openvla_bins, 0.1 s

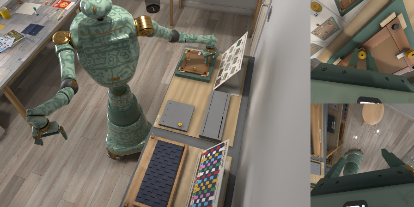R -511 183 1304, 6 61 79, -97 23 -10, 110. L 417 -328 2037, 5 62 79, -95 27 -15, 23. Base. Camera 1510, -6 -62 -79

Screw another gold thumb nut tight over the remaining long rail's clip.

128 128 128 128 128 128 255 128 128 128 130 154 162 34 128 128 128
